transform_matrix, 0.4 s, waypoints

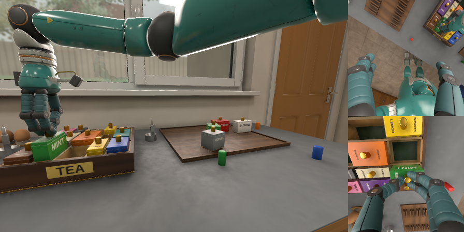R 605 -75 123, -1 1 -100, -87 49 1, 3, tips 0 -11 145, 12 10 146, -12 9 146. L 486 145 416, 0 0 -100, 0 -100 0, 126, tips 0 75 145, 12 -74 147, -12 -74 147. Base. Head -46 9. Camera 165 -67 204, 69 -71 -16, -72 -70 0
right matrix: -0.490 -0.872 -0.011 0.605 -0.872 0.490 0.010 -0.075 -0.004 0.015 -1.000 0.123; gripper: 0.003; thumb: 0.000 -0.011 0.145; index: 0.012 0.010 0.146; middle: -0.012 0.009 0.146
left matrix: 1.000 0.001 -0.002 0.486 0.001 -1.000 0.000 0.145 -0.002 0.000 -1.000 0.416; gripper: 0.126; thumb: 0.000 0.075 0.145; index: 0.012 -0.074 0.147; middle: -0.012 -0.074 0.147
base: 0.000 0.000 0.000
head: -0.801 0.161

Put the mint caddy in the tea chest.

right matrix: -0.489 -0.872 -0.011 0.606 -0.872 0.489 0.014 -0.075 -0.007 0.017 -1.000 0.119; gripper: 0.000; thumb: 0.000 -0.002 0.141; index: 0.012 0.003 0.144; middle: -0.012 0.003 0.144
left matrix: 1.000 0.000 0.000 0.486 0.000 -1.000 -0.001 0.145 0.000 0.001 -1.000 0.417
